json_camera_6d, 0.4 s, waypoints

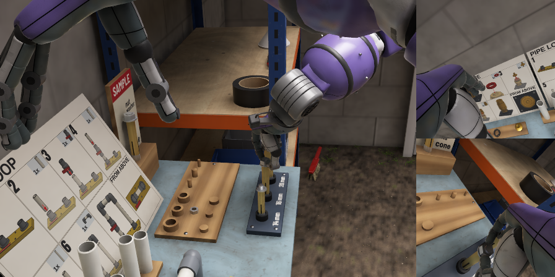R 123 55 990, 7 89 46, -30 -42 86, 11, tips 16 29 106, 18 64 108, 7 45 63, -10 43 56. L -92 -19 378, 7 89 45, 99 -10 3, 96, tips 15 12 123, 21 -106 124, 4 -106 125, -13 -107 122. Base. Camera 597, -7 -89 -45
{"right": {"position": [0.123, 0.055, 0.990], "rotation": [-0.952, 0.196, -0.236, -0.299, -0.417, 0.858], "gripper": 0.011, "thumb": [0.016, 0.029, 0.106], "index": [0.018, 0.064, 0.108], "middle": [0.007, 0.045, 0.063], "ring": [-0.010, 0.043, 0.056]}, "left": {"position": [-0.092, -0.019, 0.378], "rotation": [-0.077, -0.449, 0.890, 0.994, -0.101, 0.035], "gripper": 0.096, "thumb": [0.015, 0.012, 0.123], "index": [0.021, -0.106, 0.124], "middle": [0.004, -0.106, 0.125], "ring": [-0.013, -0.107, 0.122]}, "base": [0.000, 0.000, 0.000]}

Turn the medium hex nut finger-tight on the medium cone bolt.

{"right": {"position": [0.123, 0.054, 0.990], "rotation": [-0.827, 0.309, -0.470, -0.557, -0.344, 0.756], "gripper": 0.016, "thumb": [0.017, 0.026, 0.106], "index": [0.017, 0.069, 0.108], "middle": [0.007, 0.043, 0.072], "ring": [-0.010, 0.040, 0.064]}, "left": {"position": [-0.092, -0.019, 0.378], "rotation": [-0.077, -0.449, 0.890, 0.994, -0.101, 0.035], "gripper": 0.096, "thumb": [0.015, 0.012, 0.123], "index": [0.021, -0.106, 0.124], "middle": [0.004, -0.106, 0.125], "ring": [-0.013, -0.107, 0.122]}, "base": [0.000, 0.000, 0.000]}
